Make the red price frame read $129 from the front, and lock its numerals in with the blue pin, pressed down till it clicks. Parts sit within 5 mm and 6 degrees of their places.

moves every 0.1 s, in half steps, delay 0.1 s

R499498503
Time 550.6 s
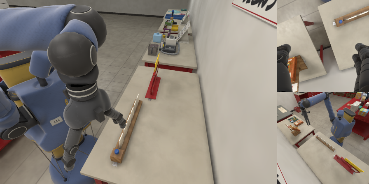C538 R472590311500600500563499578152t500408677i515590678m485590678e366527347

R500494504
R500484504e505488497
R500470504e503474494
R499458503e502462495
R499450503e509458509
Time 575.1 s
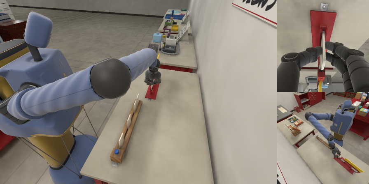C538 R531655481507587550403495522000t500489676i515511678m485511677e480555340

R510502545e513502543
R513502556e516506553
R514500562t500523488i500478490m500480491
R513500561t500518492i500483493m500485494
R511500551t500506498i500494498m500495498
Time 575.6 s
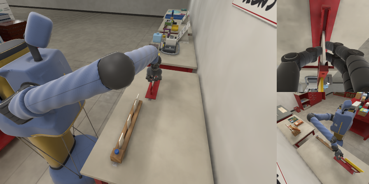C538 R535655495507587549403495522000t500489676i515511678m485511678e483555354

R508500537t500499500i500501500m500501500
R502502521t500498500i500502500m500502500
R500502509t500497500i500503500m500503500
Rt500496500i500504500m500504500
Rt500495500i500505500m500505500
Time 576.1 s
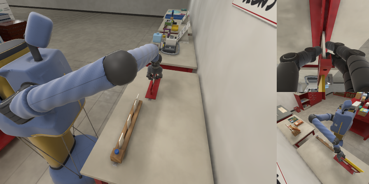C538 R536656499507587549403495522008t500485676i515515678m485515678e484556358

Rt500496500
Rt500497500m500502500
R495496491t500494500i500505500m500505500
R489496470
R481496442499502498500e487490444
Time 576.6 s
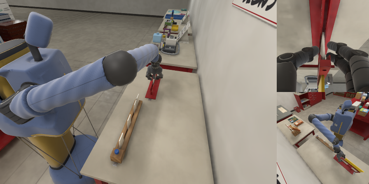C538 R535655497507587549403495522022t500477676i515521678m485521678e484556355

R476496418e478486423
R470492407498502496500e472488411
R465486406498504496500e466490405
R458482409e462486409
R450484413499502498500e458486411
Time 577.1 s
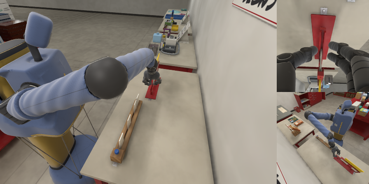C538 R527653472511586549403499525024t500476676i515523678m485523678e475551331

R440490423e458490418
R427500432
R423510443498500501500
R427512455
R440512466e477500460
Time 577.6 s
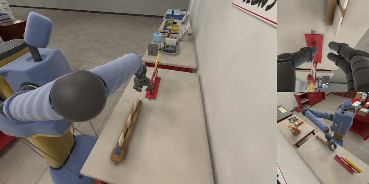C538 R510654454513586549403500526024t500476676i515523678m485523678e465550312

R457510477
R474504489
R487502497
hold
hold
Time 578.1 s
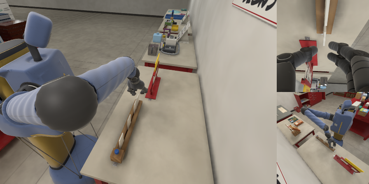C538 R503656451513586549403500526024t500476676i515523678m485523678e463550308

hold
R495520496i500499500
R492546488499500498500t500506499i500495499m500496499
R492562488t500503500i500496500m500497500
R495560494t500504500i500495500m500496500e518534495
